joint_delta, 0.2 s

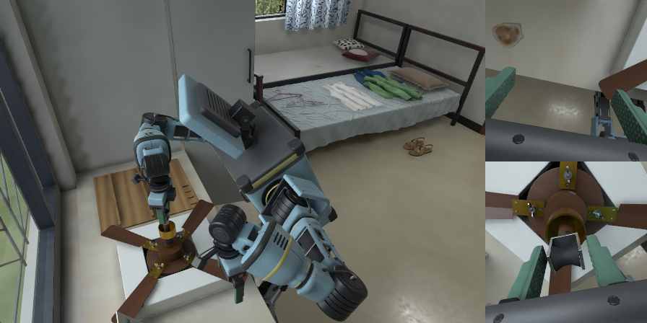R joints 136 5 -86 90 107 -97 -65, 432 50 270, 1 -2 -100, -47 -88 1, 47. L joints 148 83 -86 124 -66 115 -134, 333 400 305, 0 0 -100, 0 -100 0, 110. Torso joints 393. Base. Camera 530 932 1089, -33 -75 -58, -92 40 0

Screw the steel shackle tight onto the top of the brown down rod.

R500500500501500500501477
